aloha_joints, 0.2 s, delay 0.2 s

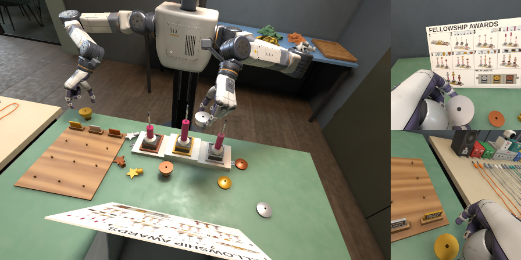R joints 24 83 -34 133 40 -77 102, 460 -368 870, 18 18 -97, 71 -70 0, 46, tips 15 5 124, 15 88 125, 7 43 74, -10 40 66, -21 39 60. L joints 95 51 -80 109 63 -74 93, 611 163 1041, 18 -42 -89, -92 -38 0, 31, tips 15 -15 124, 15 -76 125, 6 -45 63, -10 -42 56, -22 -42 51. Torso joints 612. Base. Camera 1067 156 1417, -72 -2 -69, -14 98 12
[1.662, 0.884, -1.395, 1.905, 1.098, -1.285, 1.619, 0.32, 0.015, -0.015, 0.124, 0.015, -0.076, 0.125, 0.006, -0.045, 0.063, -0.010, -0.042, 0.056, -0.022, -0.042, 0.051, 0.424, 1.444, -0.587, 2.325, 0.706, -1.352, 1.775, 0.48, 0.015, 0.005, 0.124, 0.015, 0.088, 0.125, 0.007, 0.043, 0.074, -0.010, 0.040, 0.066, -0.021, 0.039, 0.060, 0.612, 0.000, 0.000, 0.000]

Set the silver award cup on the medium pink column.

[1.734, 1.137, -1.341, 2.043, 1.217, -1.359, 1.575, 0.16, 0.015, -0.028, 0.122, 0.016, -0.065, 0.123, 0.006, -0.045, 0.063, -0.010, -0.042, 0.056, -0.021, -0.042, 0.051, 0.421, 1.440, -0.591, 2.322, 0.698, -1.352, 1.776, 0.48, 0.015, 0.005, 0.124, 0.015, 0.088, 0.125, 0.007, 0.043, 0.073, -0.010, 0.040, 0.066, -0.021, 0.039, 0.060, 0.614, 0.000, 0.000, 0.000]
